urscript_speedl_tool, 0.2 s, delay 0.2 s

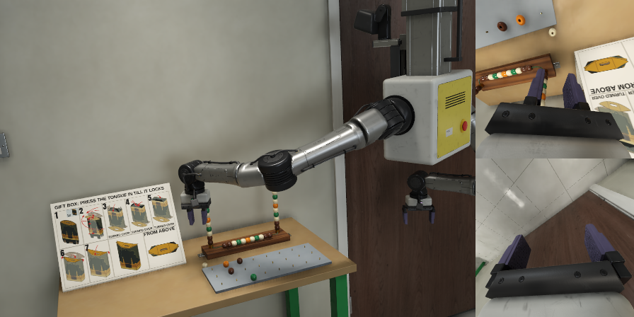R 692 782 1823, 0 100 0, -99 0 14, 94. L -190 578 1507, 0 100 0, -99 0 10, 34. Base. Camera 1503, -2 24 97, 100 9 0

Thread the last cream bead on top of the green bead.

speedl(in_tool([0.000, 0.000, 0.000, 0.00, 0.00, 0.00]), a=5) # right
rq_move(0) # right
speedl(in_tool([0.044, -0.003, 0.155, 0.02, -0.01, -0.67]), a=5) # left
rq_move(163) # left
set_base([0.000, 0.000, 0.00])
